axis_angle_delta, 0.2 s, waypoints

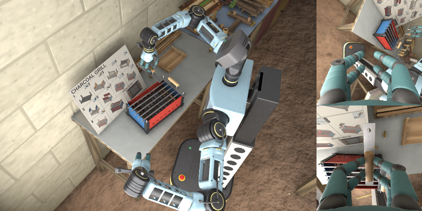R 469 -131 1018, -1 -1 -100, -45 -89 1, 13, tips 18 -14 130, 19 15 131, -19 15 130, -19 -14 130. L 302 433 1100, 12 -63 -77, 14 -76 64, 20, tips 19 18 131, 19 -18 131, -19 -18 131, -19 18 131. Base. Camera 142 840 2157, 15 -54 -83, -95 -31 3

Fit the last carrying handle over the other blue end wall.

right position: -0.4 7.4 1.8; rotation: 0.20 -0.33 -0.92 1.1; gripper: 0.0; thumb: 0.0 2.6 -1.5; index: 0.0 -4.0 -3.0; middle: 0.0 -3.9 -2.9; ring: 0.0 3.9 -2.9
left position: 0.0 0.0 0.0; gripper: 2.0; index: 0.0 0.0 0.0; middle: 0.0 0.0 0.0; ring: 0.0 0.0 0.0
base: 0.0 0.0 0.0
